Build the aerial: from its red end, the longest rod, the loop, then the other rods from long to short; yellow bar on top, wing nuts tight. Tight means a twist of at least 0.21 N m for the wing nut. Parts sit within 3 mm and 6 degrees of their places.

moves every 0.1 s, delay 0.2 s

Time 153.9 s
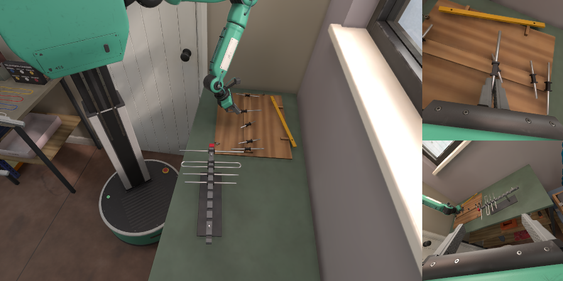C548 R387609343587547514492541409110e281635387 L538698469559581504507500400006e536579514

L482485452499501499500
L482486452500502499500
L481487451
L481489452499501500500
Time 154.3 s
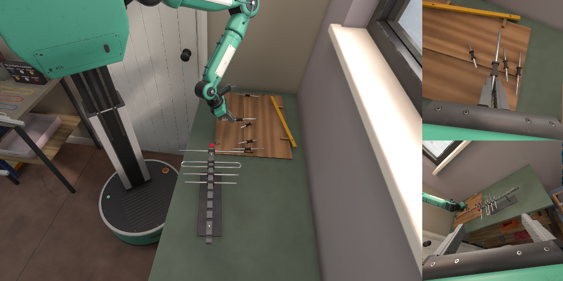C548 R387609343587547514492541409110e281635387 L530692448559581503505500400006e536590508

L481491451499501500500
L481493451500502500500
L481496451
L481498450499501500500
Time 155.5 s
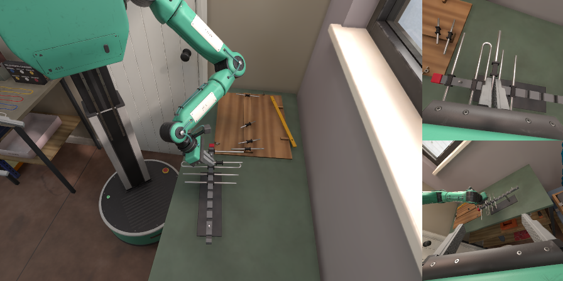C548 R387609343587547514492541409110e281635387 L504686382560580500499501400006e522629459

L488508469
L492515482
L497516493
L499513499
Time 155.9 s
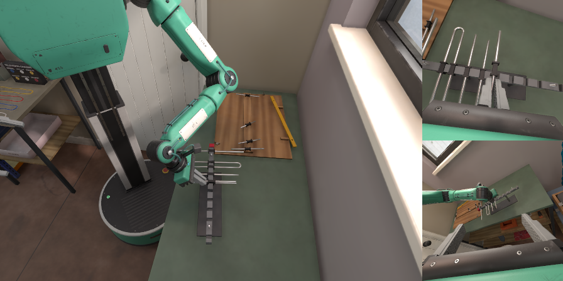C548 R387609342587547514492541409110e281635387 L497688363560580499498500400006e513633443

L500507502
L500502502
hold
hold
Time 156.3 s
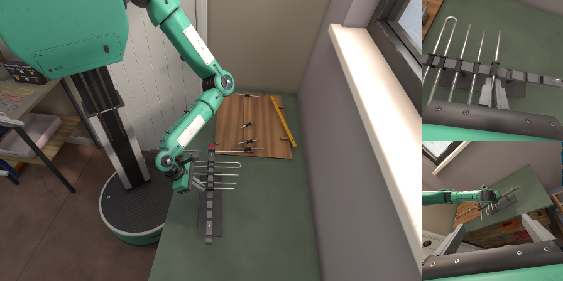C548 R387609343587547514492541409110e281635387 L496693361560580498497500400006e511635441

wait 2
L501499502
hold
L501499502
hold
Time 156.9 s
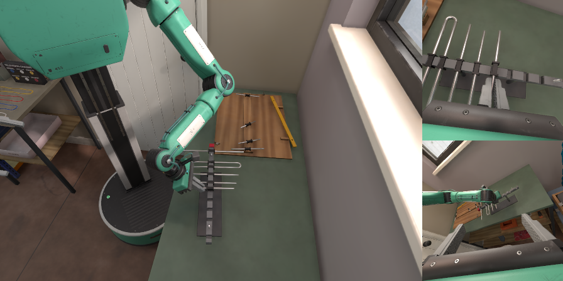C548 R387609343587547514492541409110e281635387 L496694361560580498497500400006e511635441

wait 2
L500502501501501501500
L500504501
L500505501
L500507502
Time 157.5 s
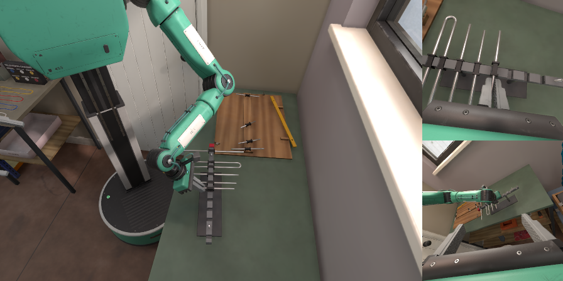C548 R387609343587547514492541409110e281635387 L496694361559581499497501400006e511635441

L500507501
L500507501
L500506501
L500504501
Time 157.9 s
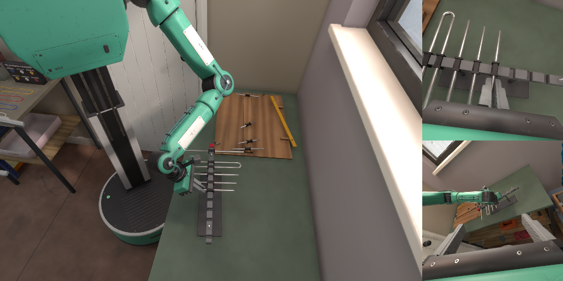C548 R387609343587547514492541409110e281635387 L497698361559581499497501400006e510635442

L500502501
hold
hold
L500500501500500501511
hold
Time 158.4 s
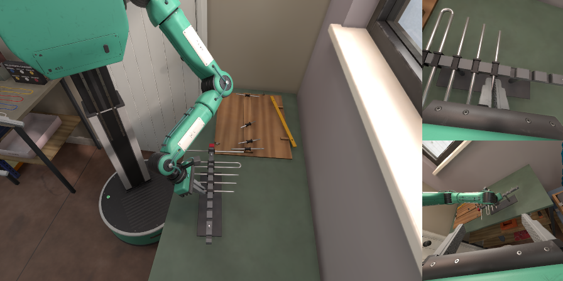C548 R387609343587547514492541409110e281635387 L497699361559581498496501400006e510636441

hold
hold
hold
hold
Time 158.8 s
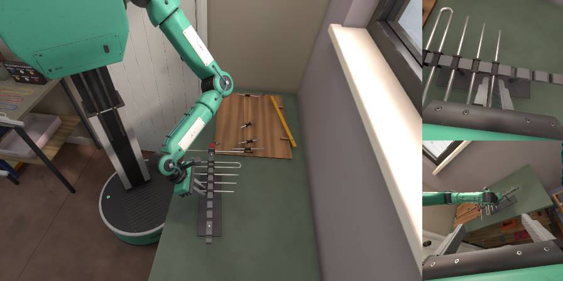C548 R387609343587547514492541409110e281635387 L497700361558581499496501400017e510636442

L499493502
L498486502
L498476505
L500469512
L510475526
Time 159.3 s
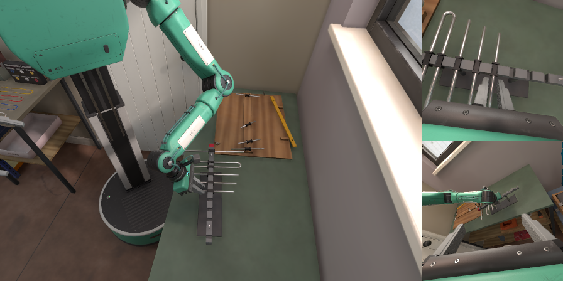C548 R387609343587547514492541409110e281635387 L496695362558581499496501400017e510635442

L522486540500499501503
L528494547500499502500
L530498547500499503500
L529500546
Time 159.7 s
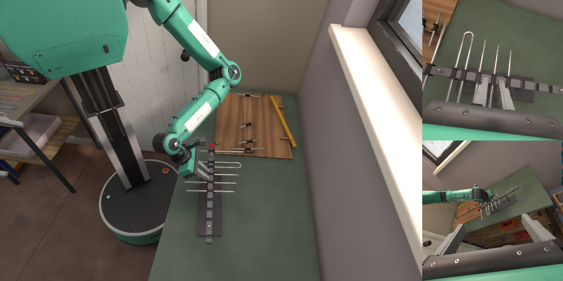C548 R387609342587547514493541409110e281635387 L502686374557582499497500400020e518632451

L529501546500499502500
L528500545500498502500
L528499546500498502500
L528500546500499503500
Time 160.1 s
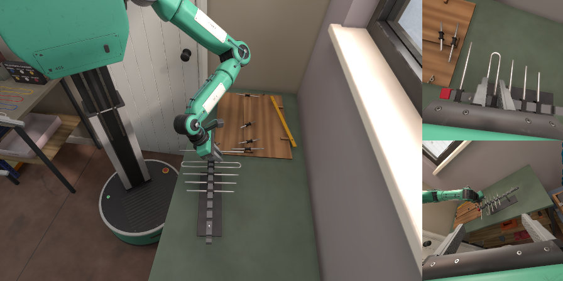C548 R387609343587547514492541409110e281636387 L515687394554584499498500400020e528622472

L528501546
L528506545500499502500
L526515542500499502500
L521528534
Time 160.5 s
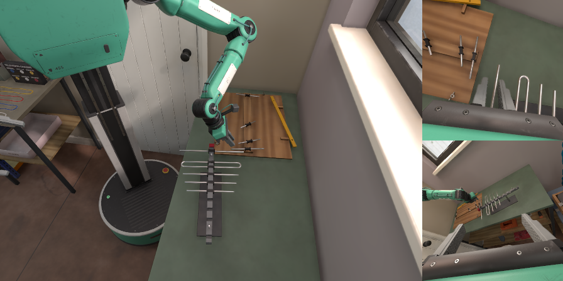C548 R387609343587547514492541409110e281635387 L528687414552586500500500400020e535608491

L515539526
L509542517
L505538510
L502527505
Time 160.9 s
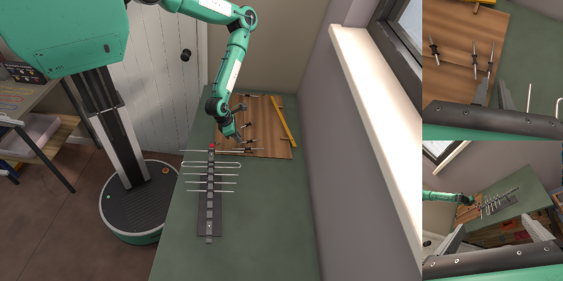C548 R387609343587547514492541409110e281635387 L538701428550586500501500400020e535601500

L500516503
L499506502
hold
hold
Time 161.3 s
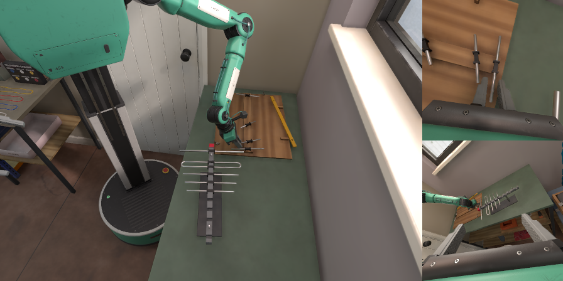C548 R387609343587547514492541409110e281635387 L539712430550586500500500400020e533606499

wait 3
L500499500
L499499499
hold
hold
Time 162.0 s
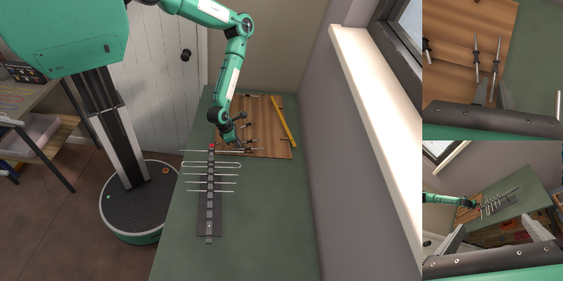C548 R387609343587547514492541409110e281635387 L539712429550586500500500400020e532607499

hold
L501503500
L503508499500499500500
L505512499
L505513500
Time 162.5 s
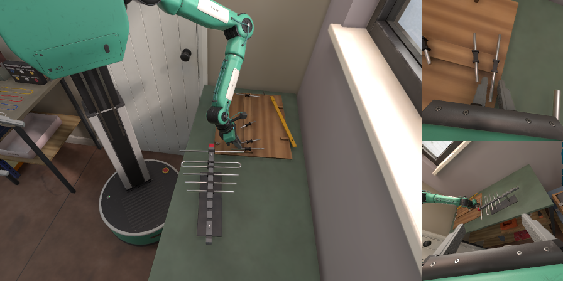C548 R387609343587547514492541409110e281635387 L539712429550586500500500400020e532607499

L504512500
L503509501
L501504501
hold
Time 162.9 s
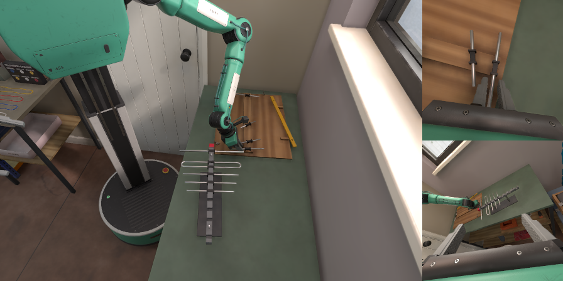C548 R387609343587547514492541409110e281635387 L541718428550586501501500400020e531610497

hold
L499499500500500500480
hold
hold
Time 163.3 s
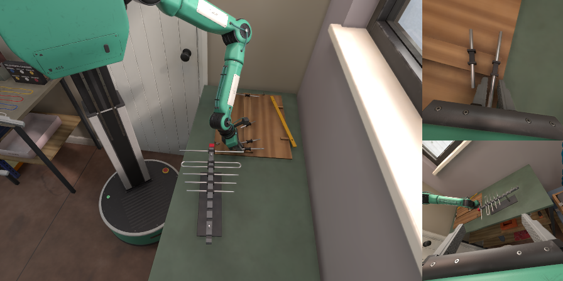C548 R387609343587547514492541409110e281635387 L541720429550586501501500400020e531611496

L500499501
hold
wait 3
L499494501
L499486501
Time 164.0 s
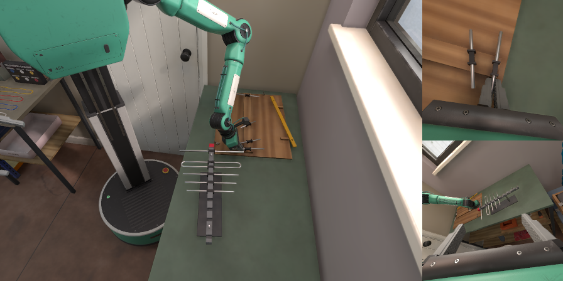C548 R387609343587547514492541409110e281635387 L542719429550586501501500400006e531611496

L500473501
L500462500
L496454495
L491451488e511478501
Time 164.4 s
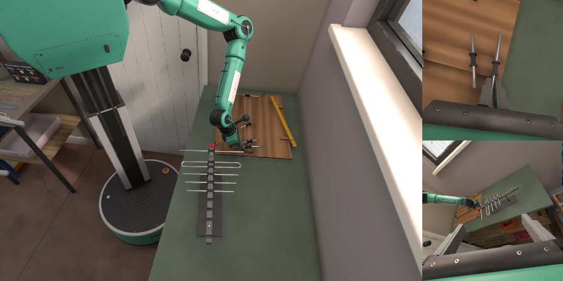C548 R387609343587547514492541409110e281635387 L542713429550586501501500400006e532607498

L486455476
L480464466500500500500
L476476459500501500500
L474486456
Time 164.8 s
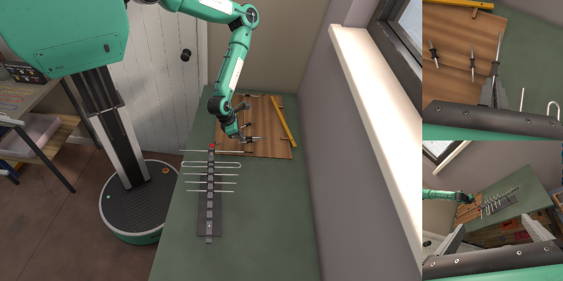C548 R387609343587547514492541409110e281635387 L538693423550587501501500400006e537599499

L473493454500501500500
L473497453
L472499452
L472500453499501499500
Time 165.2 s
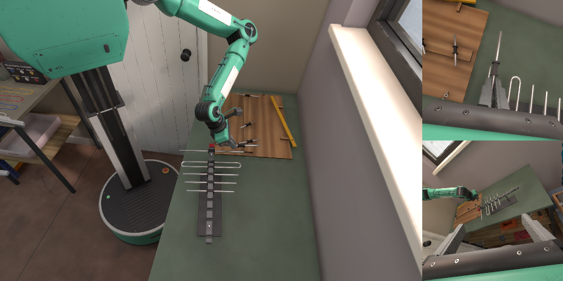C548 R387609343587547514492541409110e281635387 L527686404550587501500500400006e534611485

L472500453
L472499454500501500500
L472499453
L473499454499501500500
